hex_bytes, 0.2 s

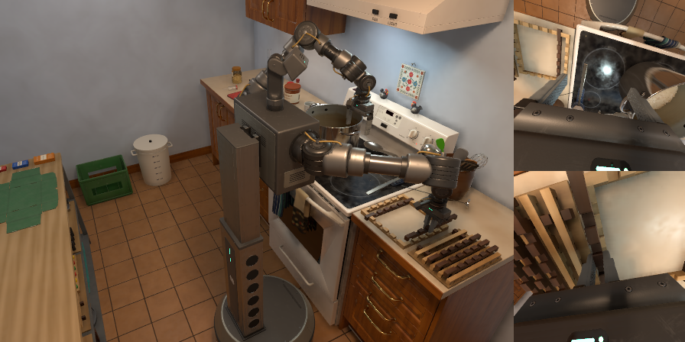R 684 1020 1110, 0 100 0, -45 1 89, 15. L 433 729 1448, 0 100 0, -47 0 88, 110. Base. Camera 2000, -1 55 83, 100 1 0

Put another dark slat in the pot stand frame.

828AA4824800800800FFF800800800800800800000800800800
